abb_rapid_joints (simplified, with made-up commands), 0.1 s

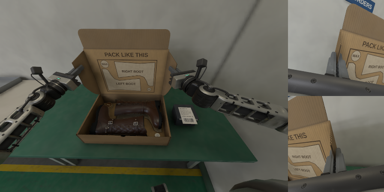R joints 34 67 -48 131 -20 -49 -95, 520 -241 311, 99 11 1, 11 -99 0, 2. L joints 33 42 -30 93 -44 7 -83, 623 198 312, 82 -52 21, -54 -84 0, 2. Torso joints 405. Base. Head -12 42. Camera 122 -18 525, 73 -15 -67, -21 -98 0
T_ROB_R: MoveAbsJ [33.6,66.7,-47.8,130.6,-19.9,-49.0,-94.5], v10, fine, tool0;
T_ROB_R: g_MoveTo 2.4;
T_ROB_L: MoveAbsJ [32.7,41.7,-29.9,93.3,-44.2,7.5,-83.5], v10, fine, tool0;
T_ROB_L: g_MoveTo 2.4;
Set_torso [405.4];
Set_base [0.0,0.0,0.0];
Set_head [-12.0,42.0];

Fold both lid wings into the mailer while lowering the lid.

T_ROB_R: MoveAbsJ [35.8,57.5,-50.1,131.7,-21.1,-65.1,-101.2], v400, fine, tool0;
T_ROB_R: g_MoveTo 0.0;
T_ROB_L: MoveAbsJ [34.0,44.1,-37.9,99.9,-44.3,-11.0,-83.6], v400, fine, tool0;
T_ROB_L: g_MoveTo 0.0;
Set_base [-0.1,0.0,0.0];
